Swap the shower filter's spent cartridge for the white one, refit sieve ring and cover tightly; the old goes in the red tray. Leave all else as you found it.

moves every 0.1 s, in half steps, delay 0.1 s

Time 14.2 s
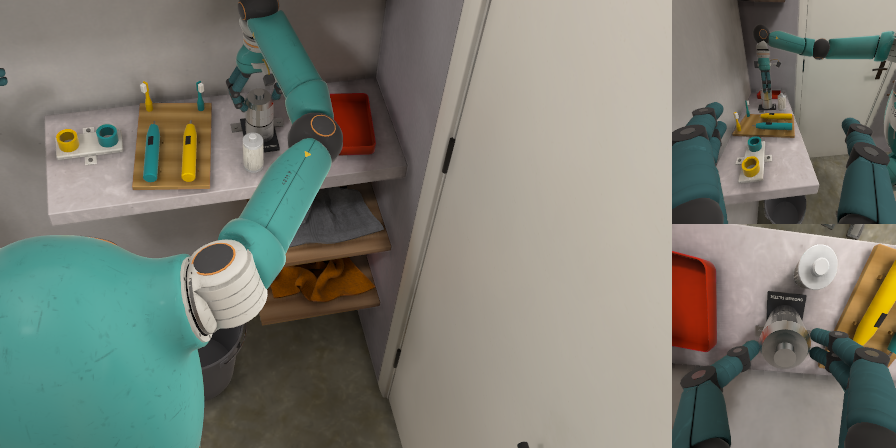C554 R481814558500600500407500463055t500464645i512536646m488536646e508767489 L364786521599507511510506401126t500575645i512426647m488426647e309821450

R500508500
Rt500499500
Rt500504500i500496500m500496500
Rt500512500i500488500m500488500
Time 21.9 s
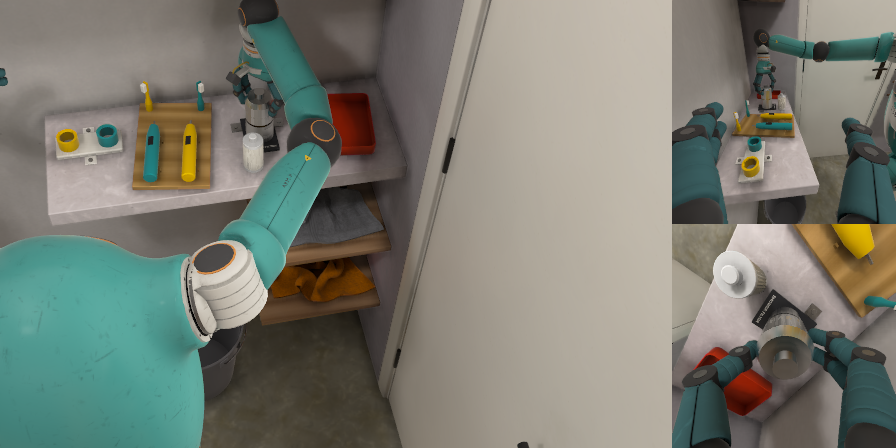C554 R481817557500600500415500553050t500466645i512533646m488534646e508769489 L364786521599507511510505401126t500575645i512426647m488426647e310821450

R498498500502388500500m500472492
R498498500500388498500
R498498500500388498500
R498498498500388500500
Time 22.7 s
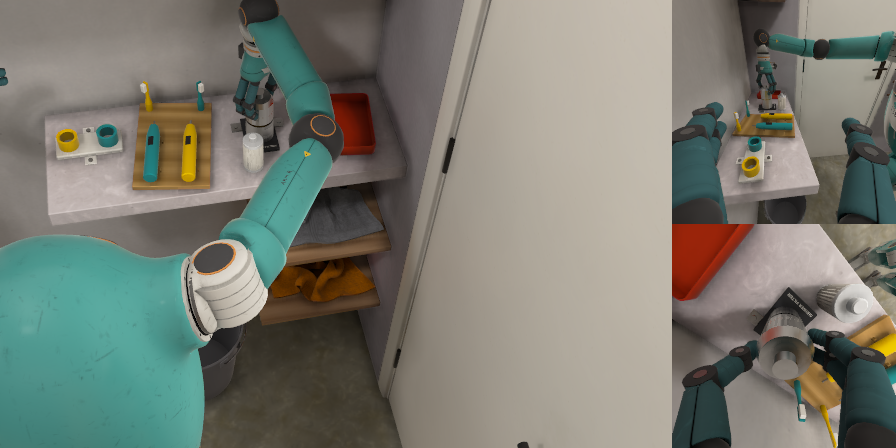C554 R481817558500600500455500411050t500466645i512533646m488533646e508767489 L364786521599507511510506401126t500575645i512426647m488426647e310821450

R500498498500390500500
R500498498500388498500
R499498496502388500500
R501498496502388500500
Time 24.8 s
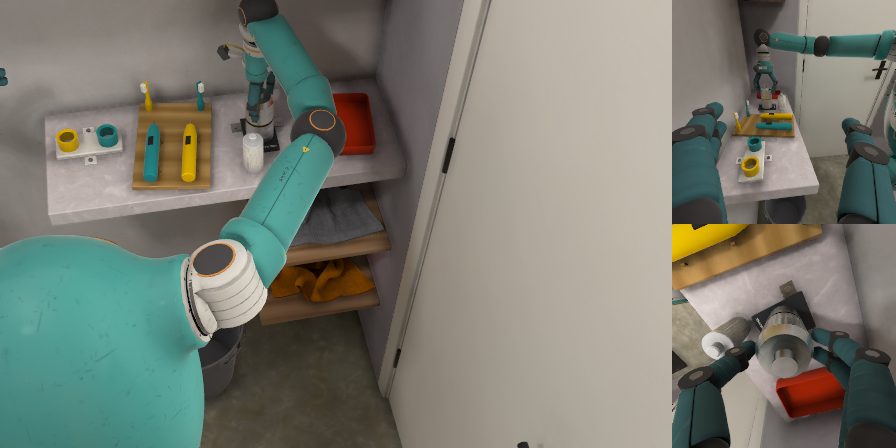C554 R481816558500600500518500598061t500460645i512538646m488538647e509763488 L364786521599507511510505401126t500575645i512426647m488426647e310821450

R498502500
hold
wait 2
R500500500498546500500
R500500500498592500500
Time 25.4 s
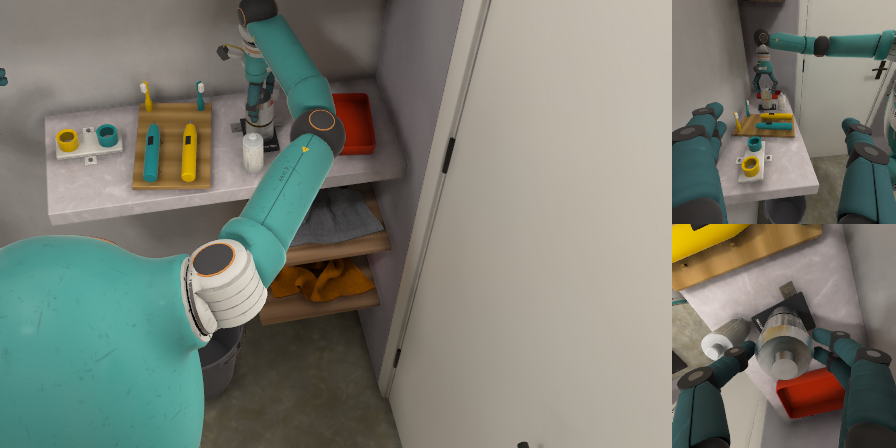C554 R481817558500600500518500598061t500460645i512539646m488539647e509764488 L364786521599507511510506401126t500575645i512426647m488426647e310821450

R500498500500610500500
R502500500500612500500
R502500500500612500500e502510500
R500500500500610500500
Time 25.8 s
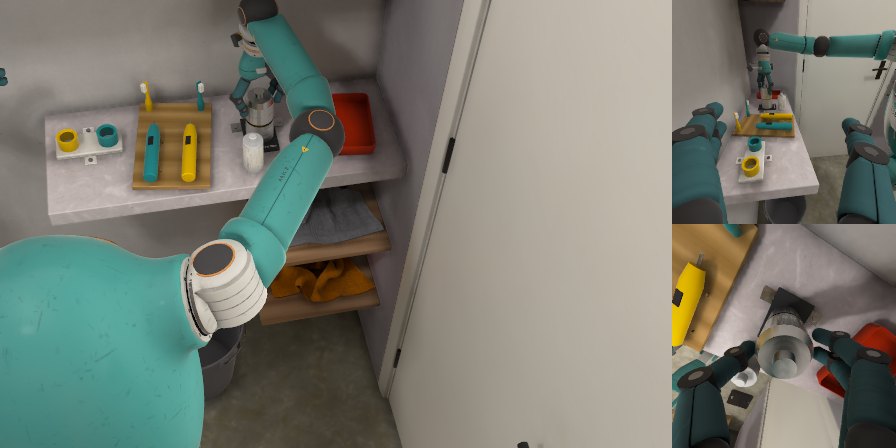C554 R481816558500600500580500560061t500460645i512539646m488539647e508764488 L364786521599507511510506401126t500575645i512426647m488426647e310821450

R498500500500610500500
R500498500500612500500
R500500500500612500500
R500500500500610500500
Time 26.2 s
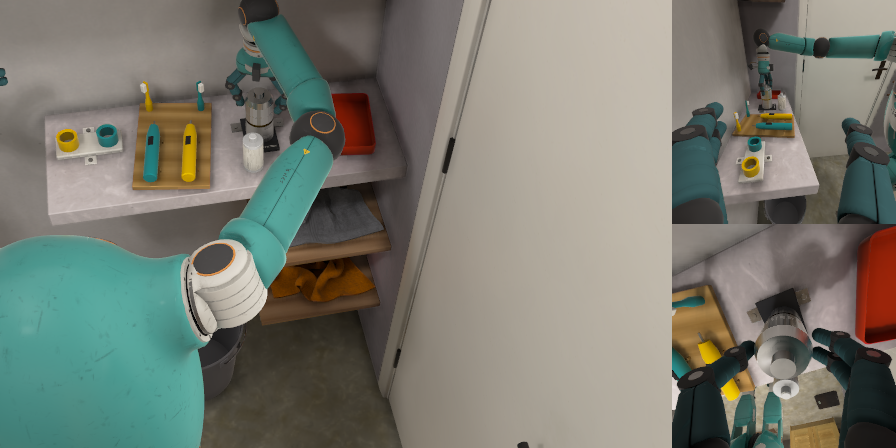C554 R481816558500600500598500481061t500460645i512539646m488539647e509765489 L364786521599507511510506401126t500575645i512426647m488426647e309821450

R498500500500610500500
R500500500500612500500
R500500500500612500500
R500500500500612500500
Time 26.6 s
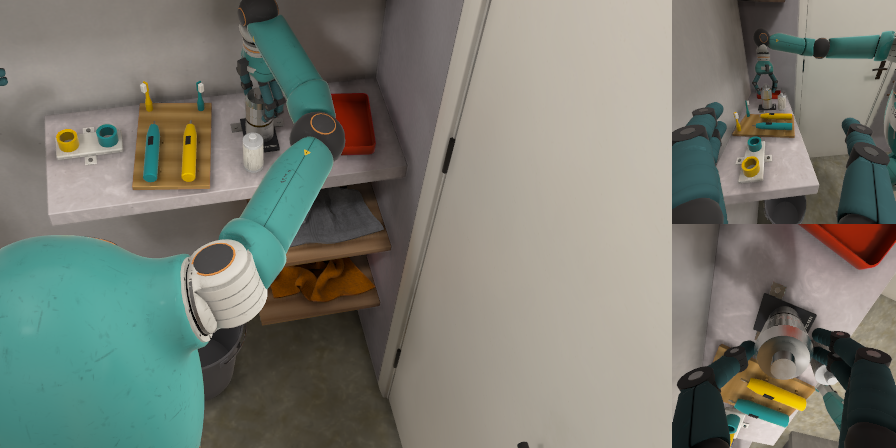C554 R481816558500600500552500415061t500460645i512539646m488539647e509766488 L364786521599507511510506401126t500575645i512426647m488426647e309821450

R500500500500610500500
R500500500500610500500
R500500500498612502500
R500500500498612502500
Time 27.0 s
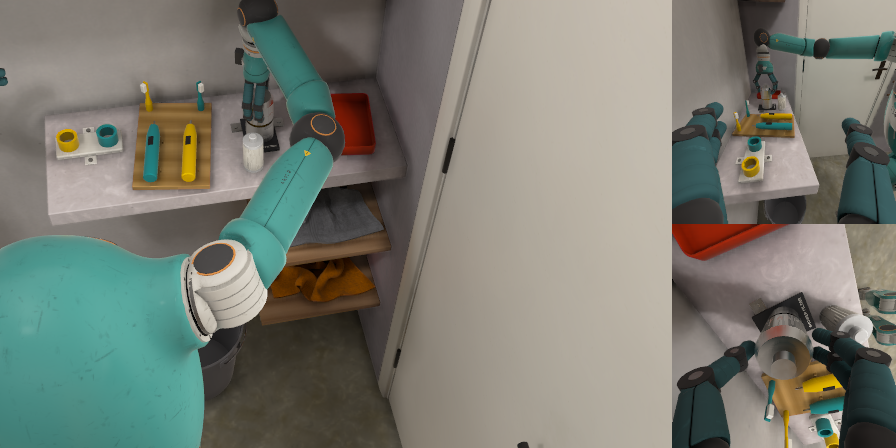C554 R481816558500600501473501404061t500460645i512539646m488539647e509766489 L364786521599507511510506401126t500575645i512426647m488426647e309821450

R502500500500610500500
R500500500500610500500
R500500500500612500500e496512501
R500500500500612500500
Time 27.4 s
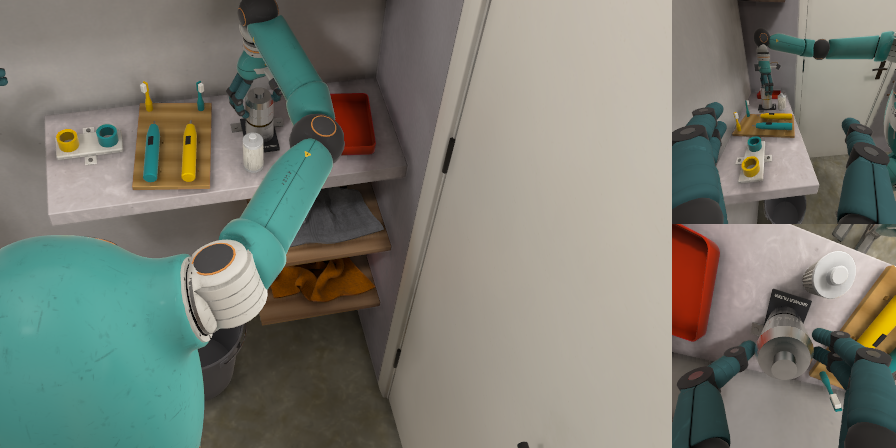C554 R481816558500600500411500455061t500460645i512539646m488539647e508767489 L364786521599507511510506401126t500575645i512426647m488426647e309821450

R500500500498610500500
R500500500498610500500
R500500500500612500500
R500500500500604500500t500504500i500496500m500496500
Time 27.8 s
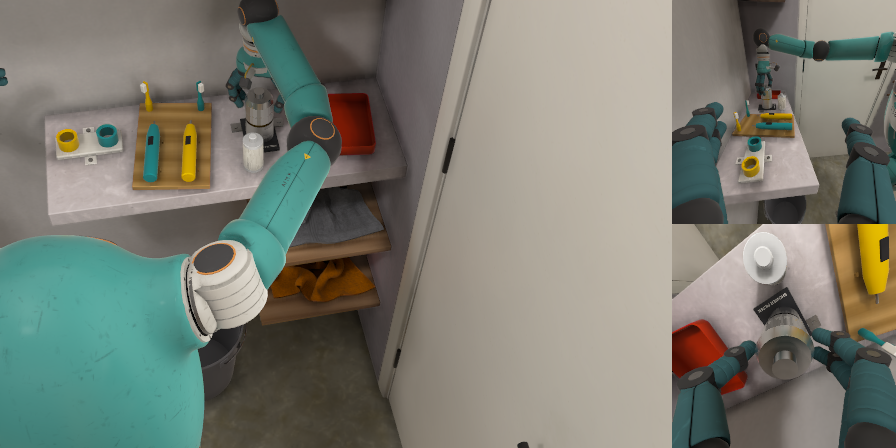C554 R481816558500600500407500536061t500460645i512539646m488539647e507769489 L364786521599507511510506401126t500575645i512426647m488426647e310821450

R500500500500570500500t500507500i500493500m500493500
R500500500500532500500t500509499m500493499
R500500500500506500500t500520495i500485497m500485497
R500500500500486500500t500531490i500477494m500477494
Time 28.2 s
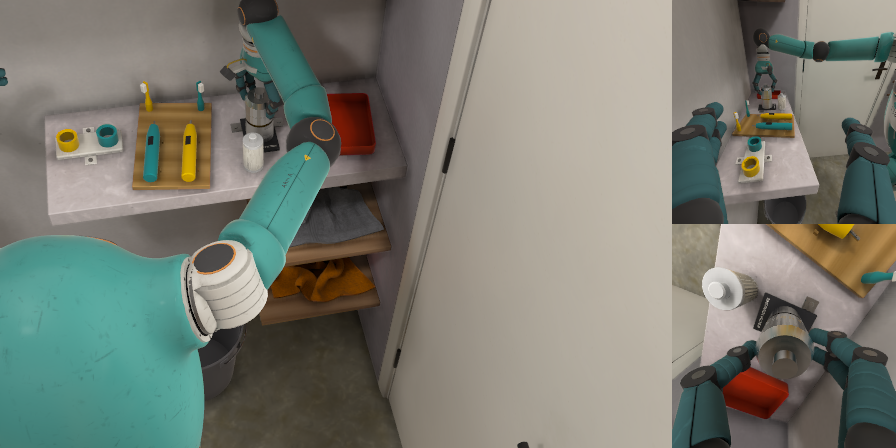C554 R481817558500600500438500579054t500464645i512535646m488535647e507770489 L364786521599507511510506401126t500575645i512426647m488426647e310821450

R500500500500446500500t500533488i500474493m500475493
R498498500500408500500t500535488i500472493m500473493
R498498500500392500500
R498498498500390500500
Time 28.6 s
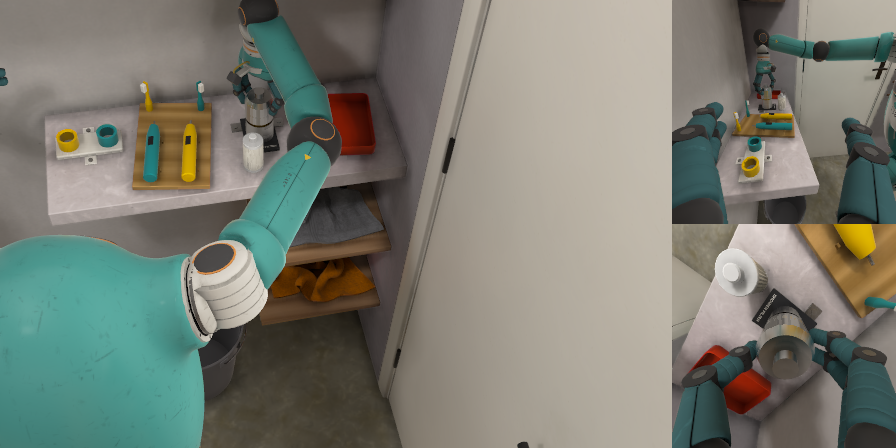C554 R481817558500600500414501551050t500466645i512534646m488533646e507769489 L364786521599507511510506401126t500575645i512426647m488426647e310821450

R498498498500388500500i500472492
R498500498500388500500
R500500498500388500500
R499498496500388500500
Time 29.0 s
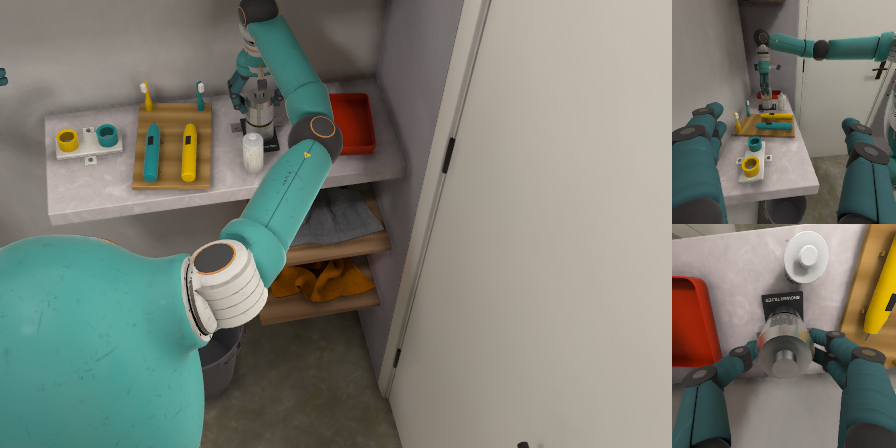C554 R481817558500600500404500471050t500466645i512534646m488533646e508768489 L364786521599507511510506401126t500575645i512426647m488426647e310821450

R499498496500388500500
R499500496500388500500
R499500496502388500500
R502500498502388500500
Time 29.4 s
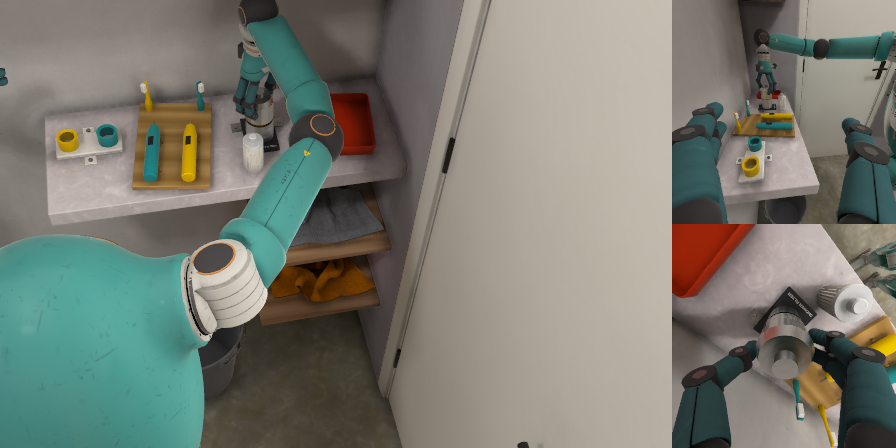C554 R481816558500600500457500410050t500466645i512533646m488533646e508766489 L364786521599507511510505401126t500575645i512426647m488426647e309821450

R502500498500388498500
R502500498500390498500
R502500498500390500500
R502500498500388500500
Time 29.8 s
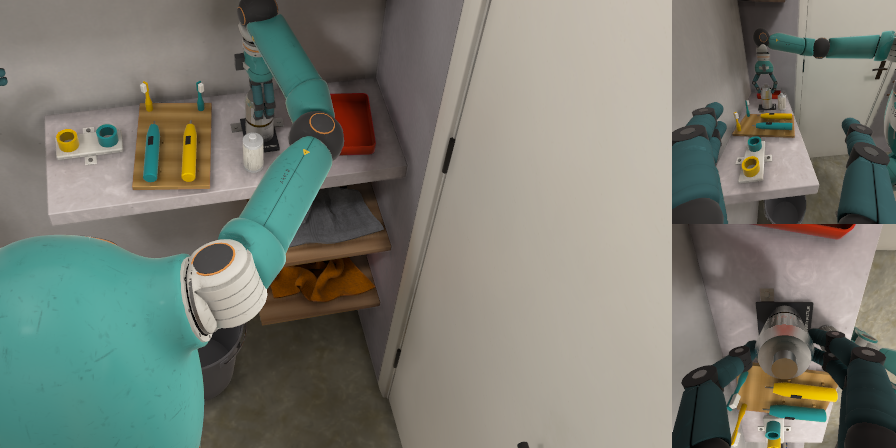C554 R481816558500600500537500407050t500466645i512533646m488533646e508766489 L364786521599507511510506401126t500575645i512426647m488426647e309821450

R502500498502388500500
R502500500502390500500
R502500500500390500500
R502500500500388500500
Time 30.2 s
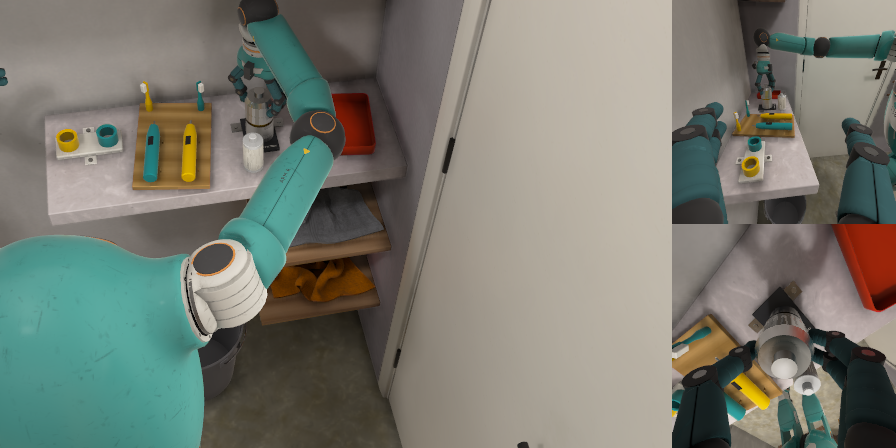C554 R481816558500600500594500465050t500466645i512533646m488533646e509765488 L364786521599507511510506401126t500575645i512426647m488426647e310821450

R502500500500388500500
R502500500500390500500
R502500500500390500500
R502500500500388500500t500527492i500479495m500480495
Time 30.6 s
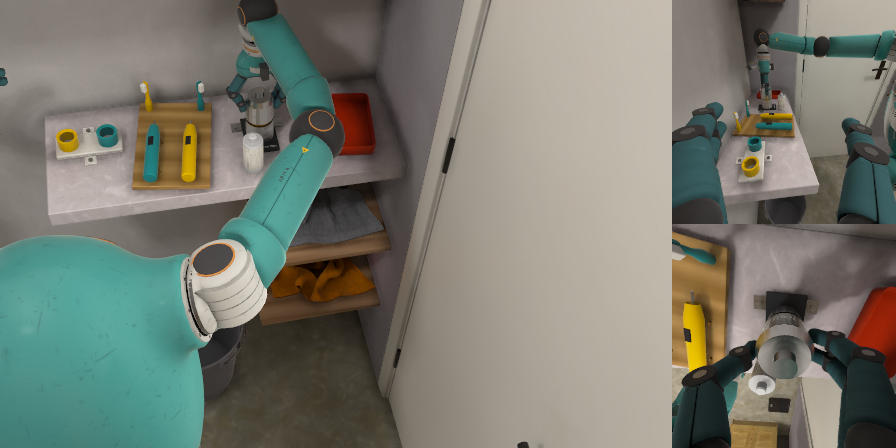C554 R481816557500600500589500545050t500466645i512533646m488533646e508764489 L364786521599507511510506401126t500575645i512426647m488426647e310821450

R500500500500388500500t500509498i500493499m500493499
R500500500500396500500t500499500i500501500m500501500
R500500500500434502500t500498500i500502500m500502500
Rt500497500i500503500m500503500
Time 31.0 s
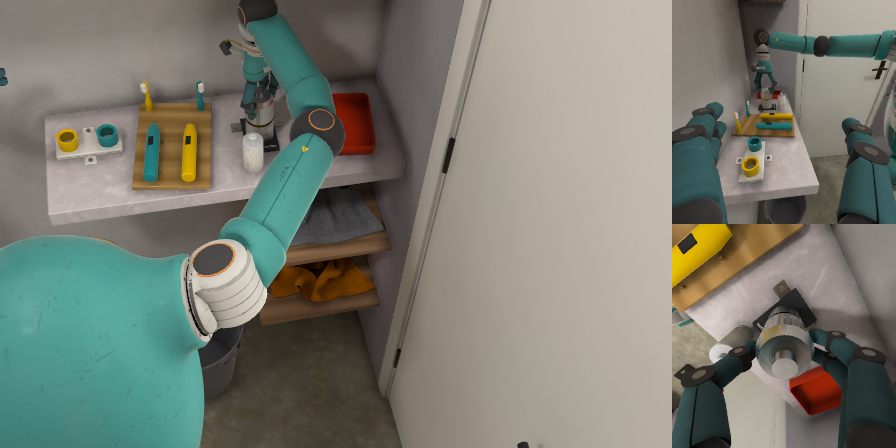C554 R481816557501600500529500596052t500465645i512534646m488534646e509763488 L364786521599507511510506401126t500575645i512426647m488426647e310821450

R500500500500496500500t500497500i500503500m500503500
Rt500497500i500503500m500503500
R498500500500508500500m500503500
R498500500500546500500
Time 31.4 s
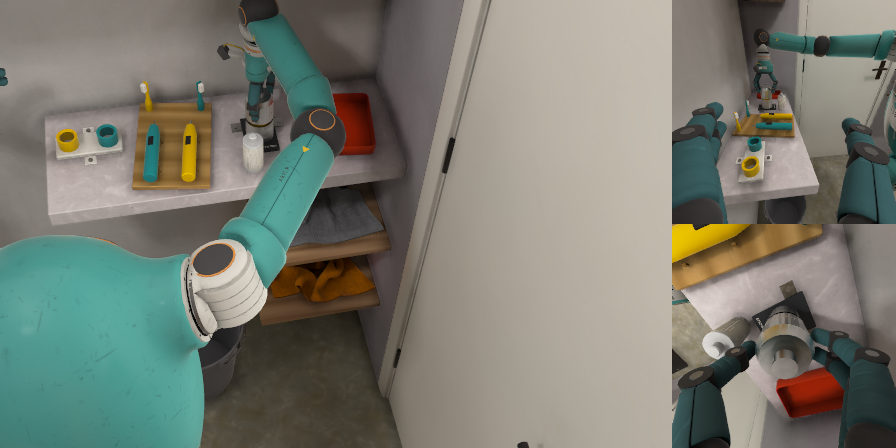C554 R481816557500600500518500598059t500461645i512538646m488537646e509763488 L364786521599507511510506401126t500575645i512426647m488426647e310821450

R500500500500588500500
R500500500500606500500
R500500500500610500500
R500500500500612500500e500510500
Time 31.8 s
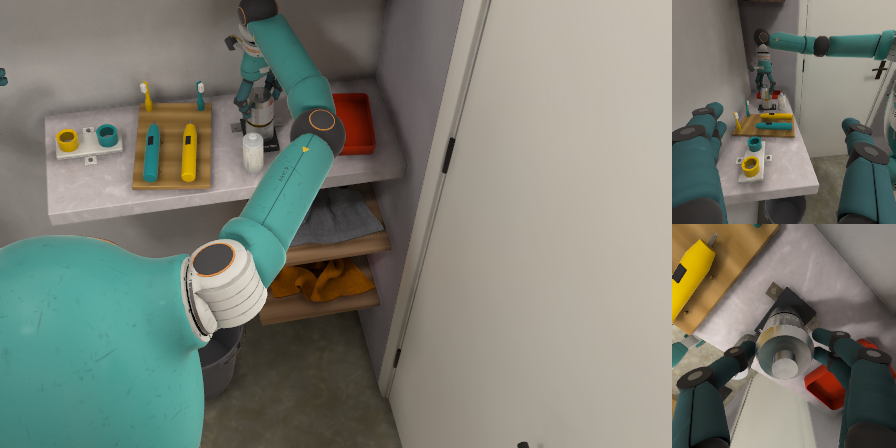C554 R481816558500600500566500575061t500460645i512539646m488539646e509764488 L364786521599507511510506401126t500575645i512426647m488426647e310821450

R500500500500612500500
R500500500498612500500
R500498500500612500500
R500500500500612500500
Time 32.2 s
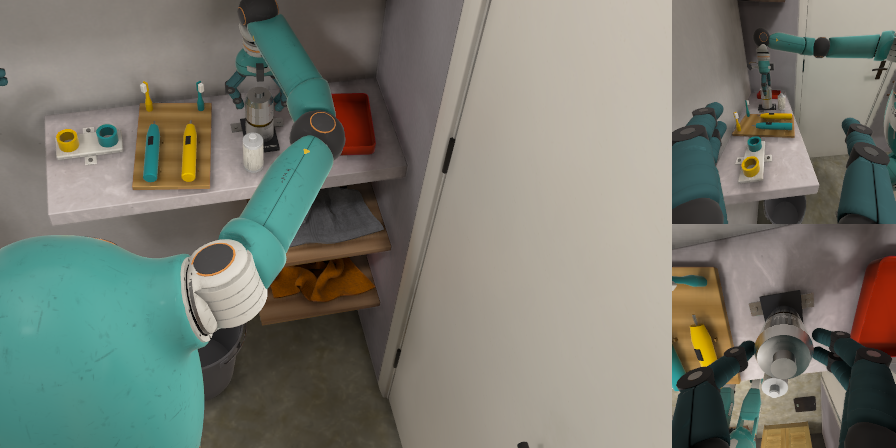C554 R481816557500600500600500502061t500460645i512539646m488539646e508765489 L364786521599507511510506401126t500575645i512426647m488426647e309821450

R502500500500610500500
R500500500500610500500
R500500500500610500500
R500500500500612500500
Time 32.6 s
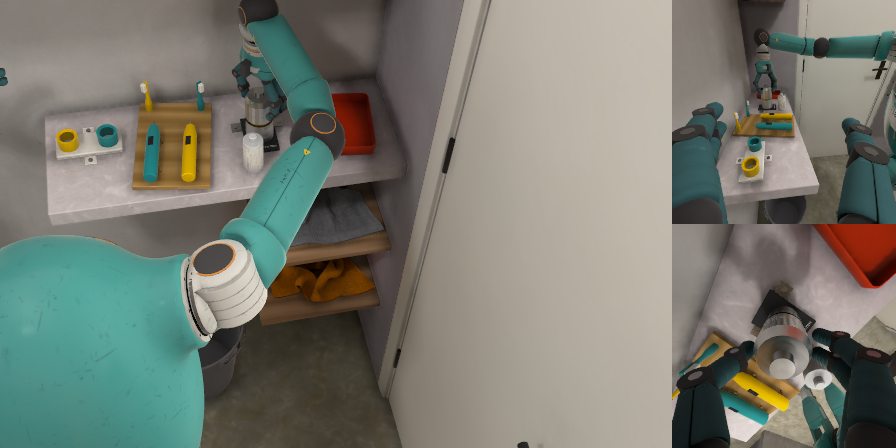C554 R481816557500600500569500428061t500460645i512539646m488539646e509765488 L364786521599507511510506401126t500575645i512426647m488426647e309821450

R500500500500612500500
R500500500500612500500
R500500500500610500500
R500500500500610500500
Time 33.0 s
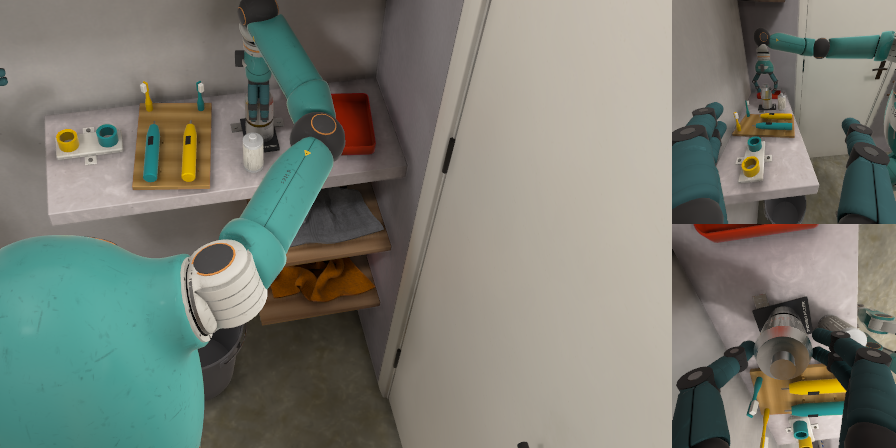C554 R481816558500600500493500400061t500460645i512539646m488539646e509766488 L364786521599507511510506401126t500575645i512426647m488426647e309821450

R500502500500612500500
R500502500500612502500
R500500500500612502500
R500498500498610500500e494510503
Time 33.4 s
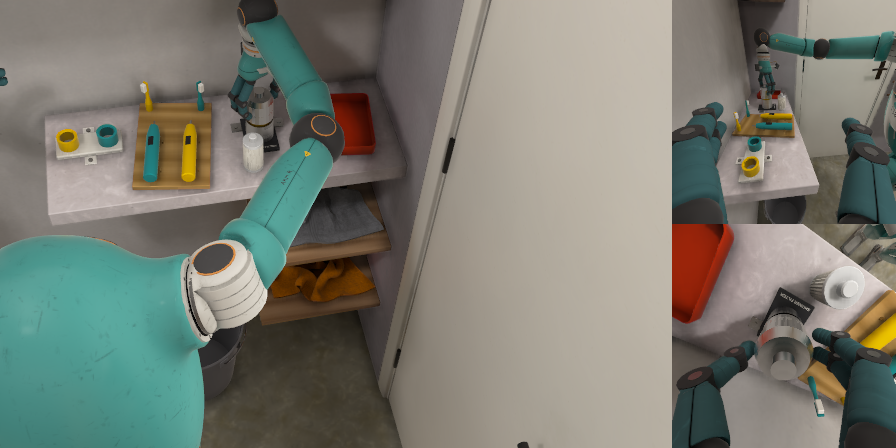C554 R481816558500600501421501438061t500460645i512539646m488539646e509767488 L364786521599507511510506401126t500575645i512426647m488426647e309821450

R500500500498610500500
R500502500500612500500
R500498500500612500500
R500500500500612500500
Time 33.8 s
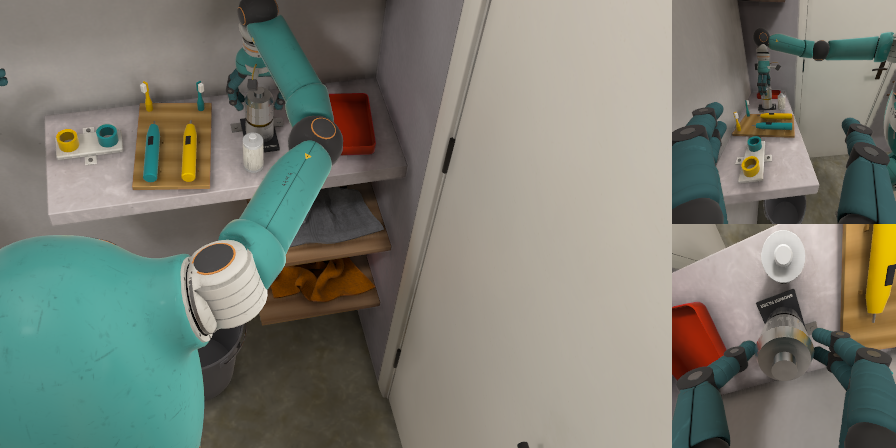C554 R481816558500600500401500516061t500460645i512539646m488539646e508768489 L364786521599507511510506401126t500575645i512426647m488426647e309821450

R500500500500604500500t500504500i500496500m500496500
R500500500500570500500t500507501i500493501m500493501
R500500500500532500500t500509500i500493500m500493500
R500500500500506500500t500502500i500498500m500498500
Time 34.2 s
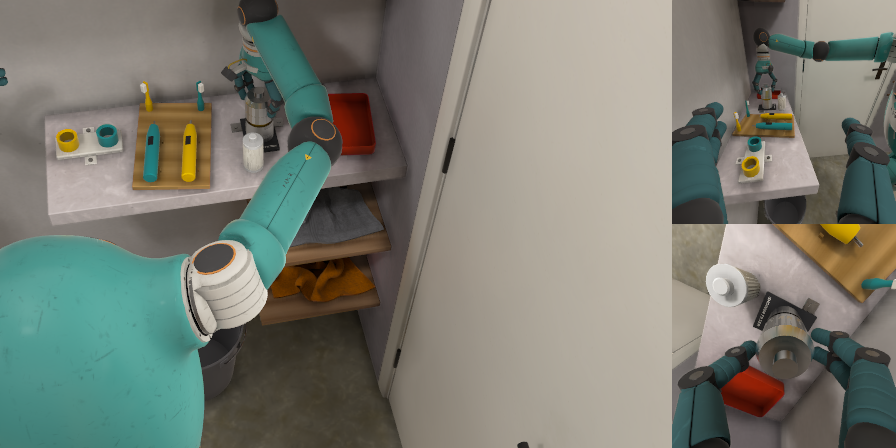C554 R481816558500600500435500576056t500463645i512536646m488536646e508769489 L364786521599507511510506401126t500575645i512426647m488426647e309821450

R500500500500486500500t500508499i500494499m500494499
R500500500500446500500t500521494i500483496m500484496
R500500500500408500500t500533488i500474493m500474493
R500500500500392500500t500534487i500473492m500473492
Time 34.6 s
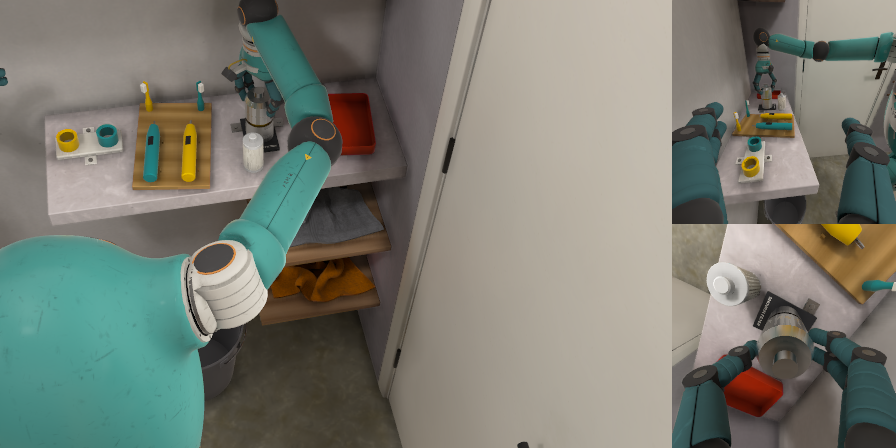C554 R481816558500600500426500567051t500466645i512534647m488534646e508769489 L364786521599507511510506401126t500575645i512426647m488426647e309821450

R498500500500390500500t500534487i500472492m500472492
R498498500500388500500
R498498498500388500500
R498500498500388500500
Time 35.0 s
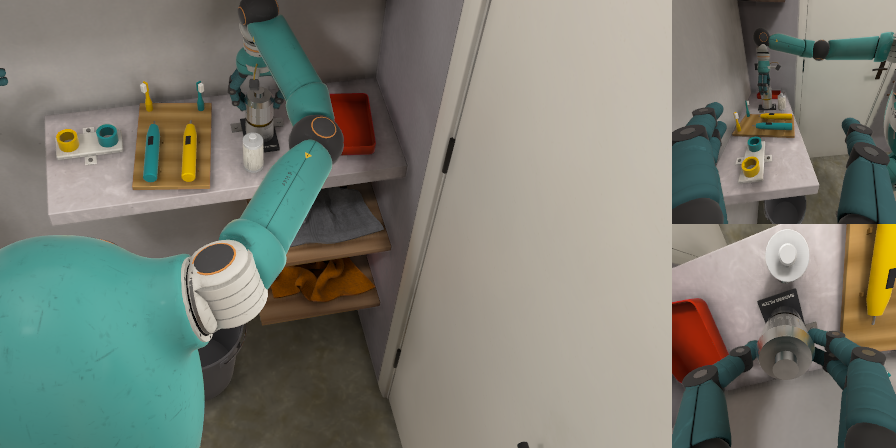C554 R481816558500600500400500492049t500467645i512533646m488533646e508768489 L364786521599507511510506401126t500575645i512426647m488426647e309821450

R498500498500388500500
R500498498500388500500
R500498498500390500500
R500498498500388500500
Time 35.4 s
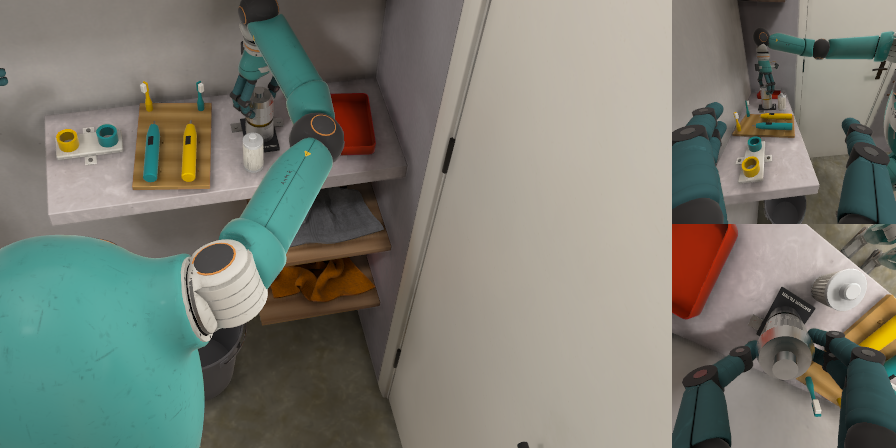C554 R481816558500600500439500421049t500467645i512533646m488533646e508767489 L364786521599507511510506401126t500575645i512426647m488426647e309821450

R499498496502388500500
R499498496502390500500
R499498496500388500500
R500496498500388500500
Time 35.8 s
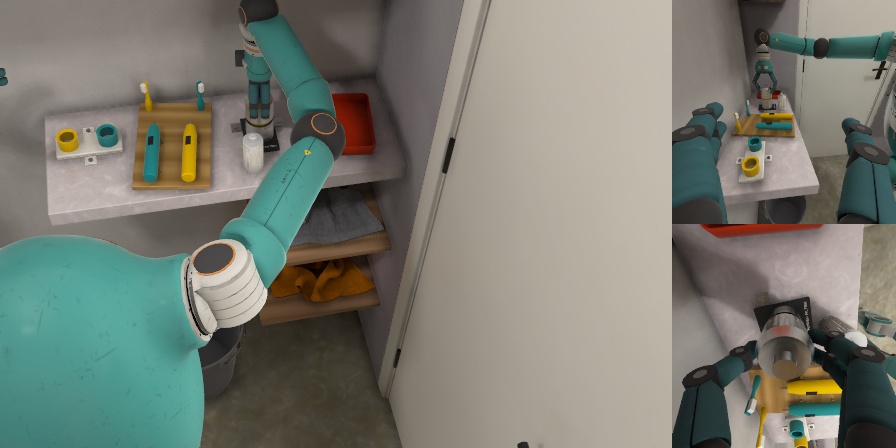C554 R481816558500600500517501401049t500466645i512533646m488533646e509766489 L364786521599507511510505401126t500575645i512426647m488426647e309821450

R502496498502388500500
R502496498502390500500
R502494498502388500500
R502494498500388500500
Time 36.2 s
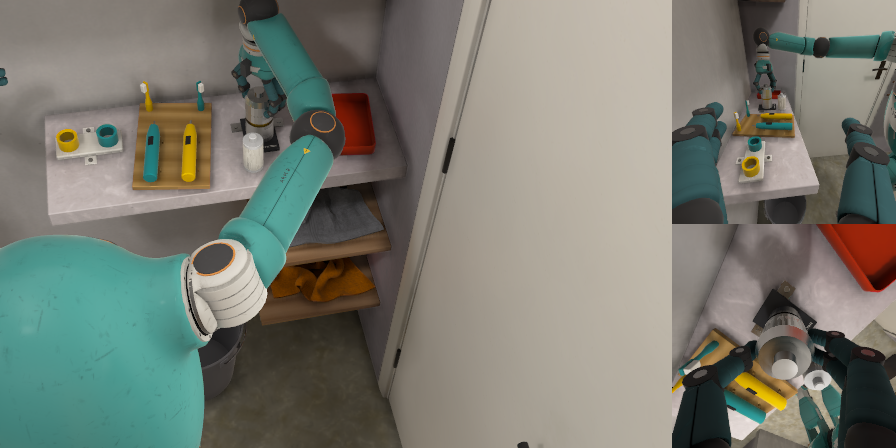C554 R481816558500600500584500446049t500466645i512533646m488533646e509765489 L364786521599507511510505401126t500575645i512426647m488426647e309821450

R502494498500390500500
R502494498502390500500
R502494500502396502500
R502498500500434500500
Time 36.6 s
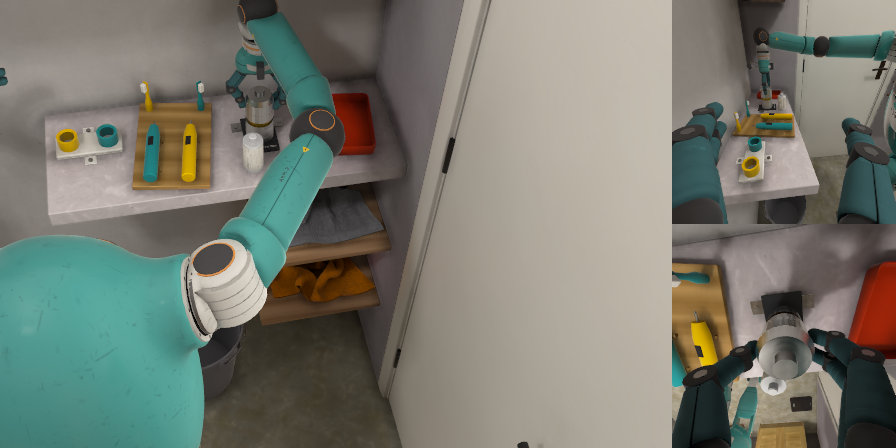C554 R481815558500600500597500526049t500467645i512533646m488533646e509764489 L364786521599507511510506401126t500575645i512426647m488426647e309821450

R500500500500476500500
R500500500
hold
hold
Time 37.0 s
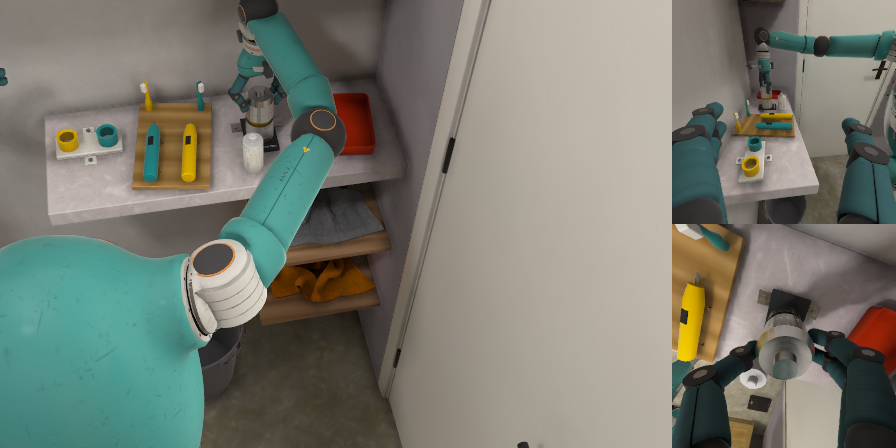C554 R481815558500600500585500553049t500467645i512533646m488533646e509764488 L364786521599507511510505401126t500575645i512426647m488426647e309821450

hold
R500474500
R500450500
R500442500500504500500
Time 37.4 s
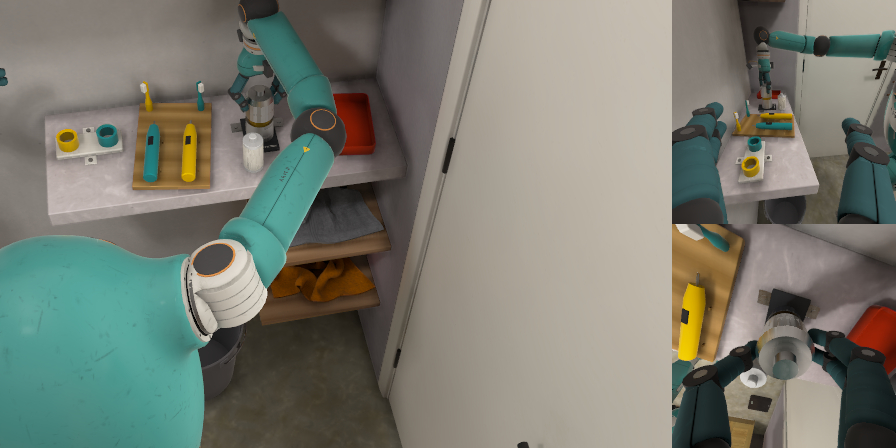C554 R481813558500600500585500553049t500467645i512533646m488533646e509763489 L364787521599507511510505401126t500575645i512426647m488426647e309821450

R502448498498510500500
R502458500500522500500
R502470502500532500500
R510484500500536500500
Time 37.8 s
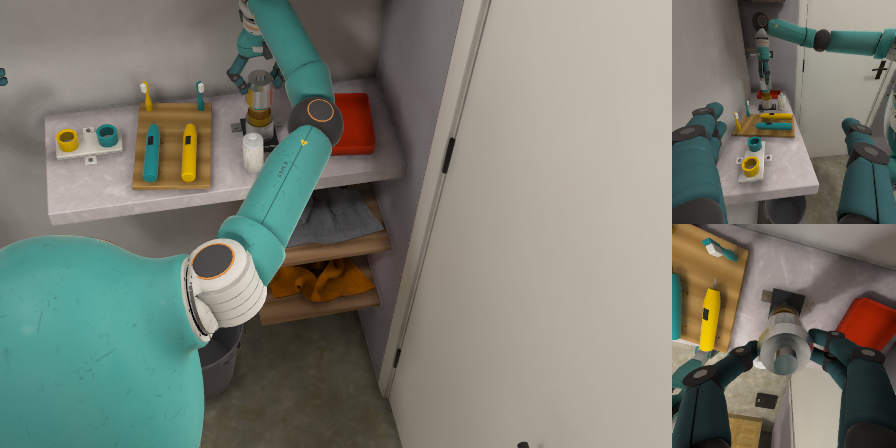C554 R481802558500600500589500545049t500467645i512533646m488533646e507757489 L364786521599507511510506401126t500575645i512426647m488426647e309821450

R517492503500536500500
R525502504500538500500
R527508505500538500500
R530510507500538500500
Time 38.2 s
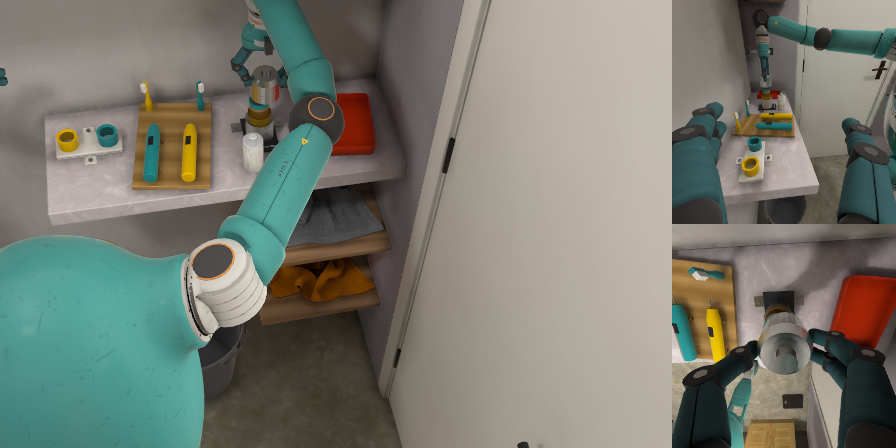C554 R484800558500600500598500519049t500467645i512533646m488533646e508756489 L364786521599507511510506401126t500575645i512426647m488426647e309821450

R530508507500536500500
R529508505500536500500
R529510505500538500500
R529510505500538500500
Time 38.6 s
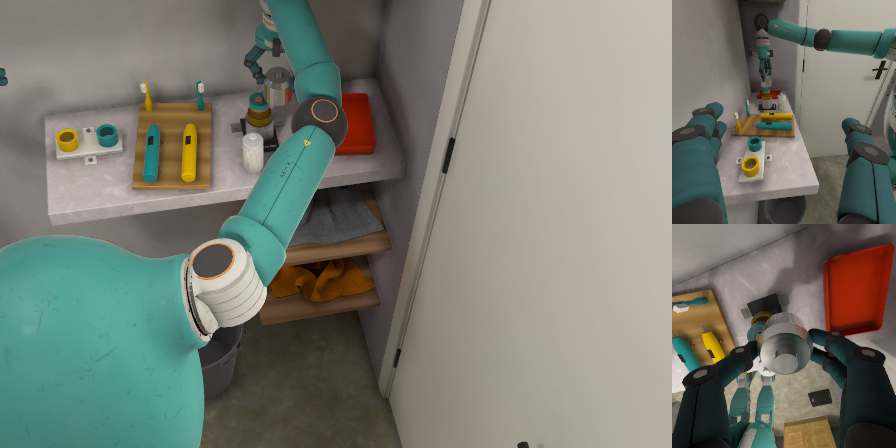C554 R491802559499600500600501491049t500467645i512533646m488533646e509757488 L364786521599507511510506401126t500575645i512426647m488426647e309821450

R529510505500538500500
R529508505500538500500
R528510507500536500500
R525512506500536500500
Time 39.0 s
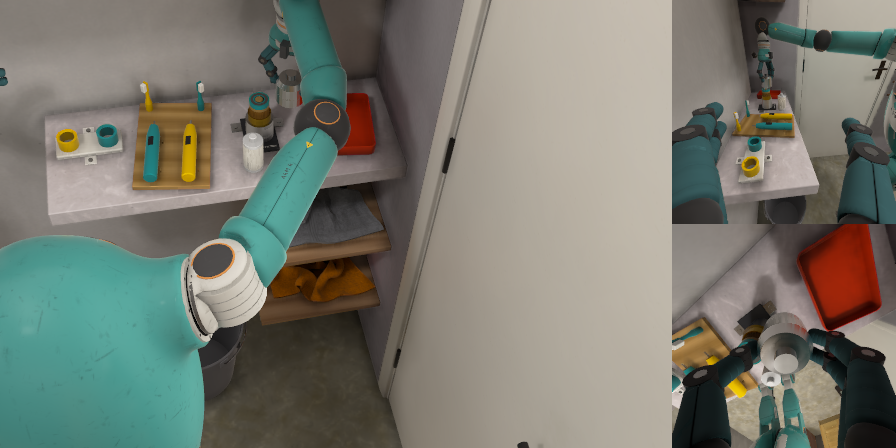C554 R497804561499600500593501463049t500467645i512533646m488533646e510757488 L364786521599507511510506401126t500575645i512426647m488426647e309821450

R521514504500538500500
R517516503500538500500
R511522502500536500500
R504528501500536500500
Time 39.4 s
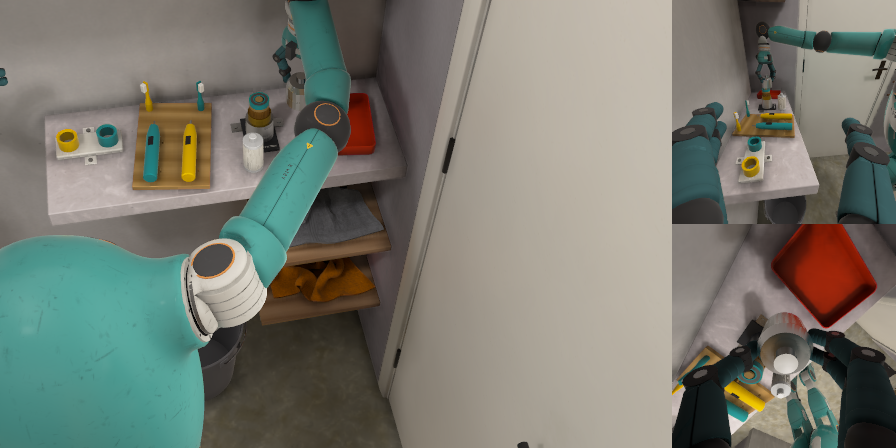C554 R502807562500600500579501438049t500467645i512533646m488533646e510759488 L364786521599507511510506401126t500575645i512426647m488426647e309821450

R502530502500538500500
R500530502500538500500
R500530500500536500500
R500530500500536500500
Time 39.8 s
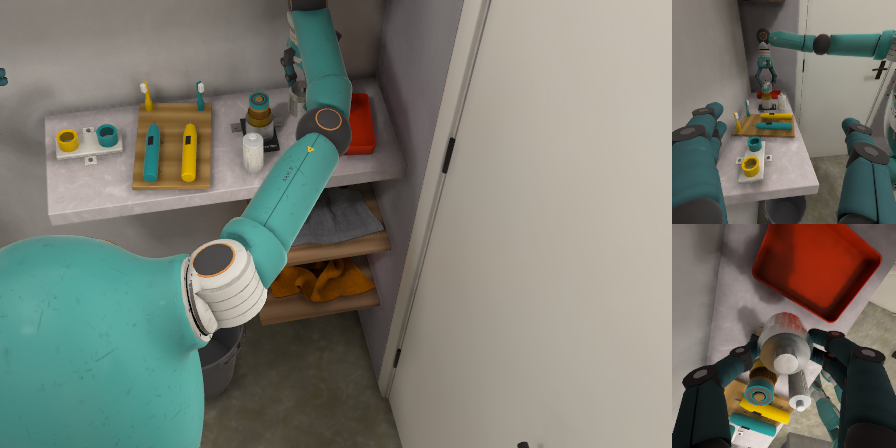C554 R503814562500600501559501419049t500467645i512533646m488533646e511762487 L364786521599507511510506401126t500575645i512426647m488426647e309821450

R500530500500538500500
R500532500498538500500
R500530500498536500500
R498530500500536500500
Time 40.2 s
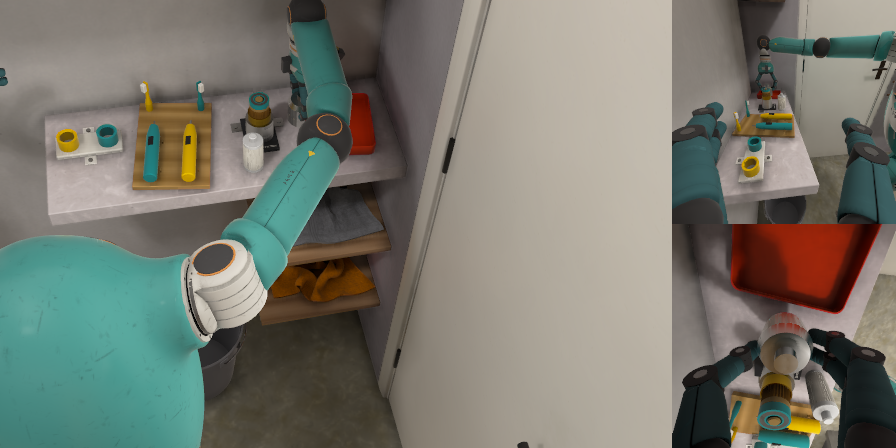C554 R503821562500600500534500406049t500467645i512533646m488533646e511765487 L364786521599507511510506401126t500575645i512426647m488426647e309821450

R498530500500534500500
R500524500500528500500
R500516500500522500500
R500508500500512500500
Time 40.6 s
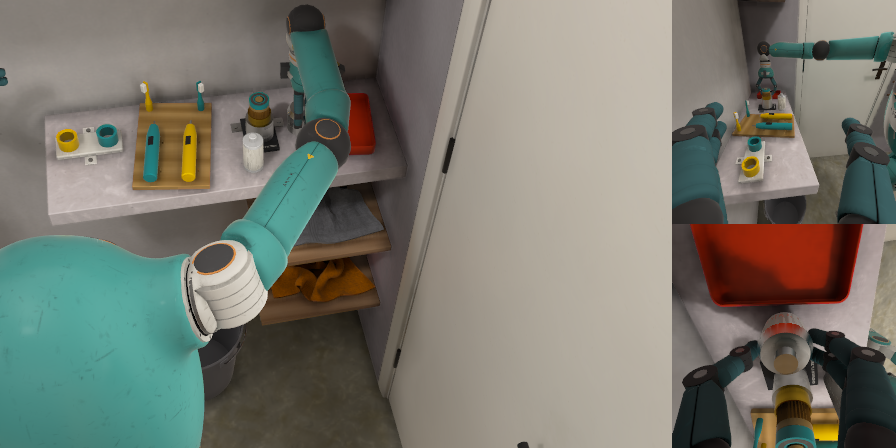C554 R503827562500600500509500400049t500467645i512533646m488533646e511768487 L364786521599507511510506401126t500575645i512426647m488426647e309821450

hold
hold
R500510500
R500522500t500526492i500479495m500479495
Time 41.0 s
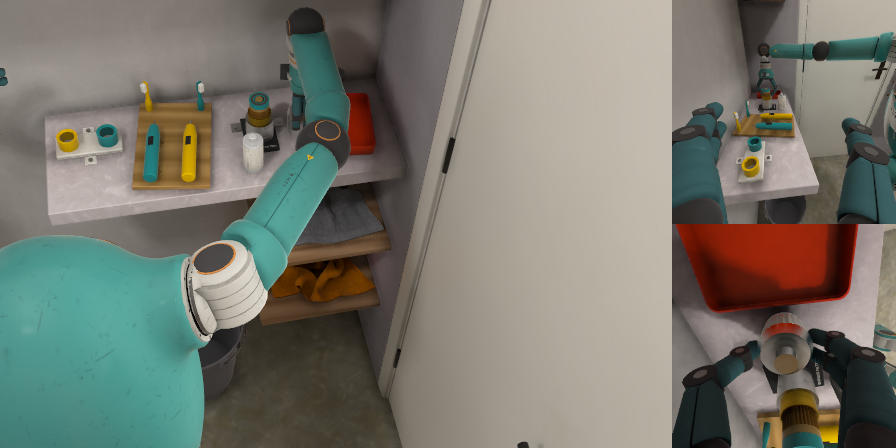C554 R503828562500600500504500400049t500467645i512533646m488533646e511769487 L364786521599507511510506401126t500575645i512426647m488426647e309821450

R502518500t500509498i500493499m500493499
Rt500499500i500501500m500501500
Rt500498500i500502500m500502500
Rt500497500i500503500m500503500
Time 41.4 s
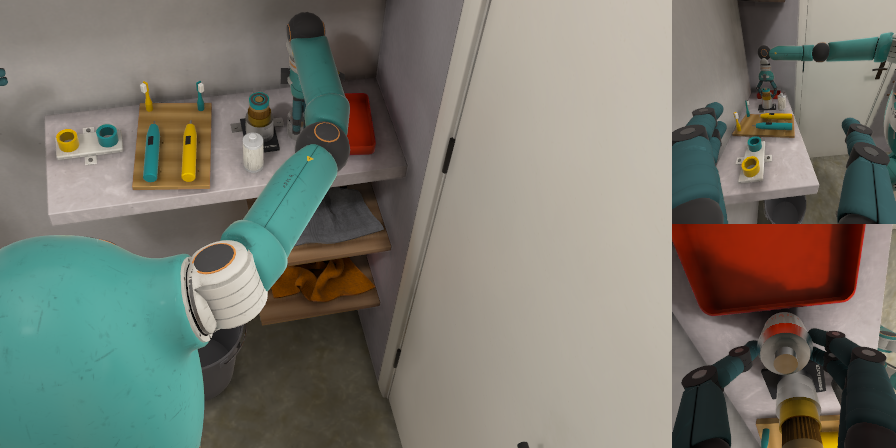C554 R503831562500600500504500400052t500465645i512534646m488534646e511770487 L364786521599507511510506401126t500575645i512426647m488426647e309821450

Rt500497500i500504500m500504500
R498500500t500493500i500508500m500508500
Ri500506500m500506500
hold
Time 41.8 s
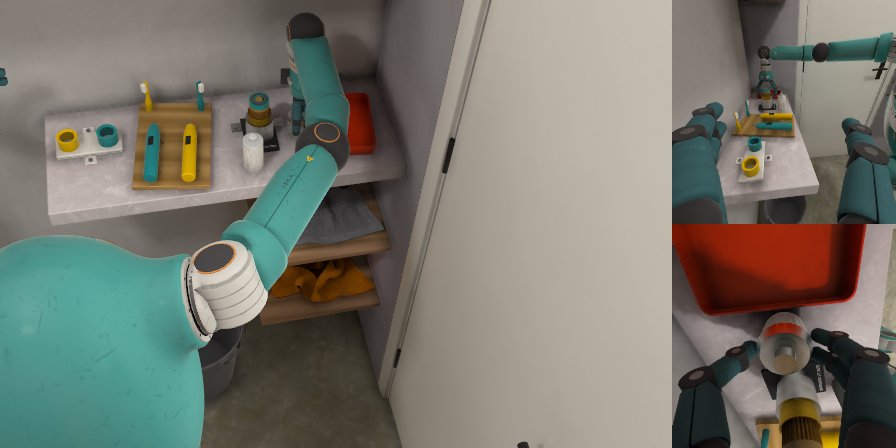C554 R503831562500600500504500400060t500461645i512538646m488538646e511770487 L364786521599507511510506401126t500575645i512426647m488426647e309821450

Ri500501500
hold
hold
R500480500500492500500
R500458500500482500500
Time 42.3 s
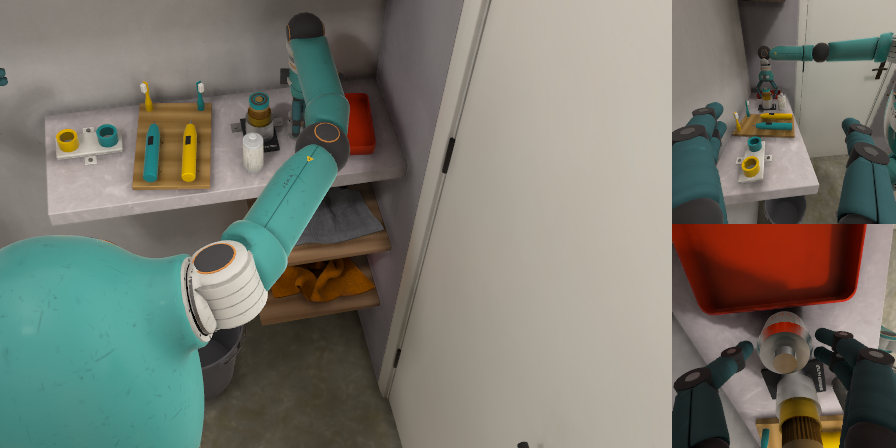C554 R503831562500600500504500400068t500457645i512542646m488542646e511770487 L364786521599507511510506401126t500575645i512426647m488426647e309821450

R496438499500472500500
R489434496500466500500t500505500i500496500m500496500
R470436493500464500500i500495500m500495500e496478501
R454446492500464498500t500505500i500495500
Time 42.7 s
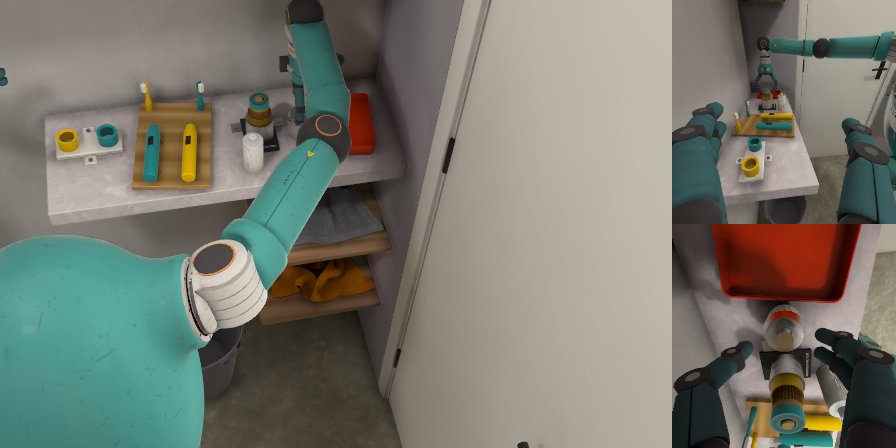C554 R502819561500600500523500403067t500457645i512541646m488542646e511765487 L364786521599507511510506401126t500575645i512426647m488426647e309821450

R441454490500464498500t500504500
R437458489500464500500t500511499i500492499m500492499
R435458489500464500500t500503500i500497500m500497500
R439464488500466500500t500499500i500500501m500500501
